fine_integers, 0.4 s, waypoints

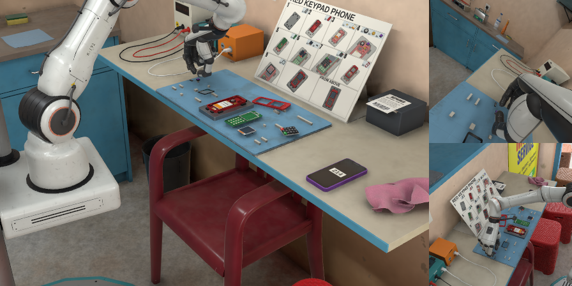R 597 315 30, -5 -2 -100, -16 99 -1, 3, tips 24 49 155, 25 85 157, 9 61 105, -14 57 94, -30 55 85. Base. Camera -131 -1332 791, 37 79 -49, 90 -44 -2
59717,31498,3034,2483,-30767,165,299,2423,4893,15461,2512,8506,15708,903,6138,10531,-1425,5695,9360,-3045,5496,8471,0,0,0

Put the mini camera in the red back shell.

59620,31438,1546,2487,-30782,153,277,2428,4904,15461,2428,8505,15670,924,6187,10529,-1433,5684,9362,-3004,5501,8475,-11,-19,-1
